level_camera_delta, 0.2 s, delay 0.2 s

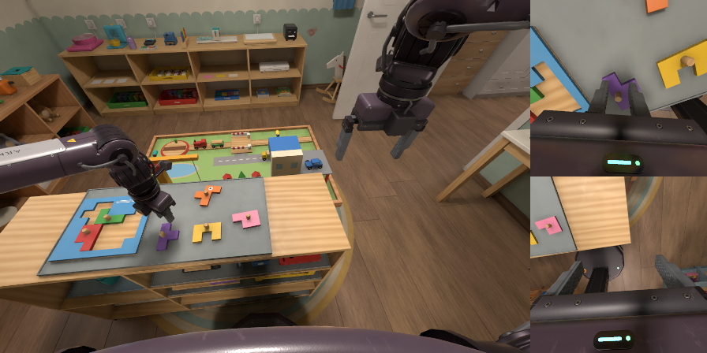R 215 285 311, 0 100 0, 100 0 4, 110. L -313 545 312, -1 100 0, 90 1 -43, 29. Base. Camera 623, -1 76 65, 100 1 0

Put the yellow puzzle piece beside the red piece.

R500500500500500500500 L603502491500500499500 B500500500
